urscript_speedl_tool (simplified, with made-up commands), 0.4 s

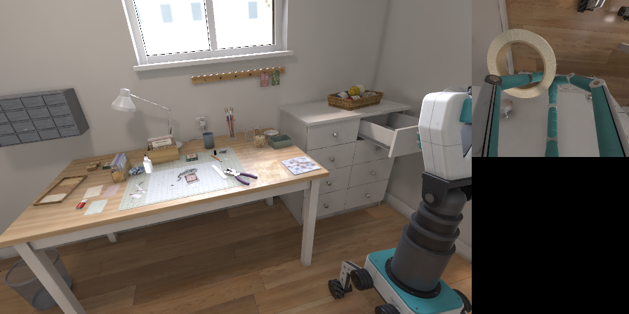R 998 585 1105, -3 99 13, -98 -6 20, 7, tips 0 -17 198, 3 6 197, -1 6 196. Base. Camera 617, -4 45 89, 100 8 0

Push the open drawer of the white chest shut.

speedl(in_tool([0.003, -0.001, 0.031, 0.01, 0.00, 0.06]), a=5)
rq_move(182)
set_thumb([0.003, 0.004, -0.005])
set_index([0.000, 0.000, 0.000])
set_middle([0.000, 0.000, 0.000])
set_base([0.000, 0.000, 0.000])
